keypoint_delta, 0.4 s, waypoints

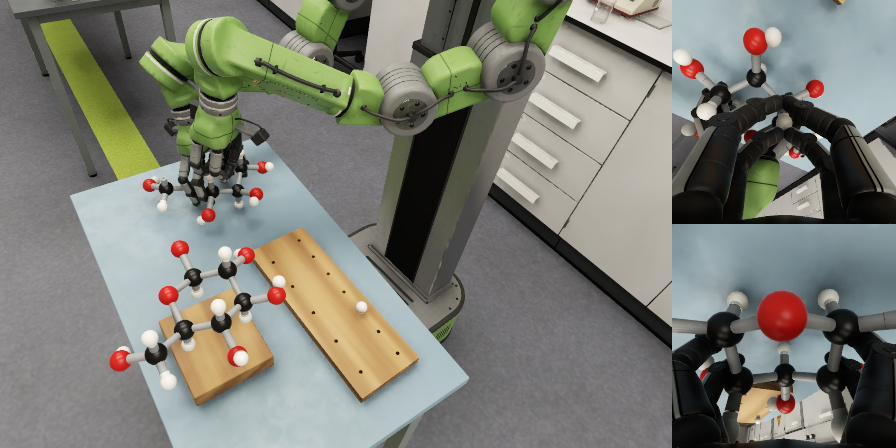R -183 674 722, 29 94 -16, 51 -1 86, 92, tips 16 -58 146, 18 50 145, -18 51 145, -18 -51 145. L -174 589 668, -13 99 6, -38 1 -93, 0, tips 18 4 147, 18 -8 147, -18 -7 147, -18 8 147. Base. Camera 716, 6 73 68, 100 -8 0

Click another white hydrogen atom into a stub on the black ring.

R500501501508498511493500486t502536499i501452492m499452492r501548493 L500511500500500495503499504t500495498i500506498m500508497r500495498 B500500500
